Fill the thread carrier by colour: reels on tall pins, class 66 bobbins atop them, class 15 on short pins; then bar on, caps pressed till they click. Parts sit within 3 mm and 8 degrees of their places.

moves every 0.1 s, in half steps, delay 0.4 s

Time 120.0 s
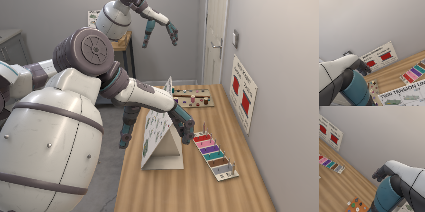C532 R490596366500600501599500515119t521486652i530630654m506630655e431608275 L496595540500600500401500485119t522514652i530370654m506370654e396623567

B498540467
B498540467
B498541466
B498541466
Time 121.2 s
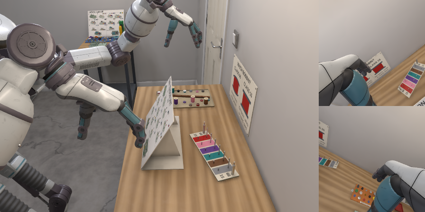C532 R462596371500600501599500483119t521486652i530630654m506630655e376608304 L522595534500600500401500516119t522514652i530370654m506370654e438623591

B498539468
B498538468
B499538469
B499537469
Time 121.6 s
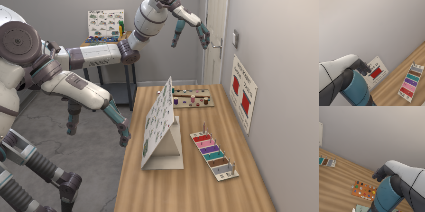C532 R454596374500600501596500474119t521486652i530630654m506630655e361608316 L530595530500600500403500526119t522514652i530370654m506370654e452623595

B498536470
B498535471
B498535472
B498534472
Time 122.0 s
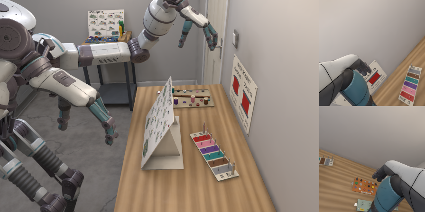C532 R447596377500600500593500464119t521486652i530630654m506630655e348608329 L537595526500600500406500535119t522514652i530370654m506370654e466623598

B498532473
B498531474
B498530475
B499529476
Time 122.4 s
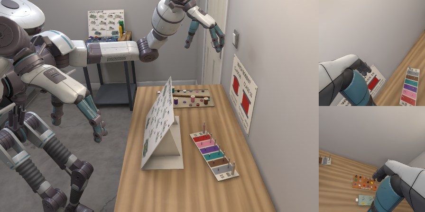C532 R440596382500600500590500456119t521486652i530630654m506630655e338608342 L543595522500600500410500543119t522514652i530370654m506370654e479623600

B499528477
B498527478
B498525479
B499524480
